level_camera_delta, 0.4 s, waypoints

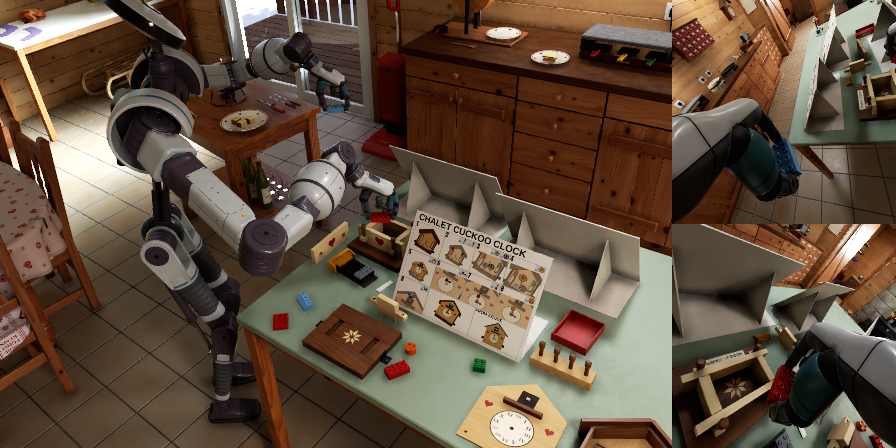R 44 1118 1620, 0 100 -2, 99 0 -15, 36, tips 21 19 153, 22 96 155, 9 55 78. L -90 942 2097, 1 100 0, -99 1 16, 34, tips 22 -24 153, 21 -101 155, 8 -56 78. Base. Camera 1295, -5 58 82, 100 9 0

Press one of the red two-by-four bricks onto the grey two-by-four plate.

R453491460501467502485t505538491i505463490m500500500 L500500500500500500485t503465491i505537492m500501501
